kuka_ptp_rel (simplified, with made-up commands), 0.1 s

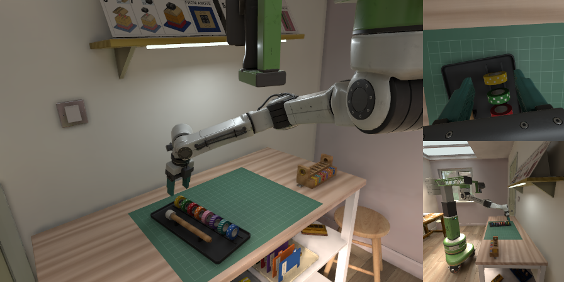R joints 5 75 -105 85 63 -65 -125, 866 346 88, 21 14 -97, 56 -83 0, 62. Torso joints 492. Base. Camera -29 368 582, 93 -17 -33, -19 -98 -5

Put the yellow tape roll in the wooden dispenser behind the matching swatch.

PTP_REL {A1 -0.09, A2 -0.07, A3 0.01, A4 -0.25, A5 0.02, A6 0.09, A7 -0.14}
